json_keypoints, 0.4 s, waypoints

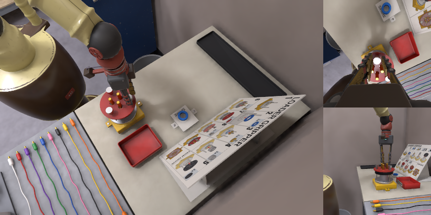R 564 38 152, 1 0 -100, 58 -82 1, 29. Base. Camera 851 -189 784, -23 35 -91, 89 45 -5
{"arm": {"points": [562.8, 38.9, 271.6, 549.5, 58.5, 151.4, 578.1, 18.3, 151.8]}, "base": [0.0, 0.0, 0.000]}

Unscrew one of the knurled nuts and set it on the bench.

{"arm": {"points": [561.8, 37.5, 271.1, 570.5, 61.2, 151.2, 555.5, 14.2, 151.0]}, "base": [0.0, 0.1, 0.000]}
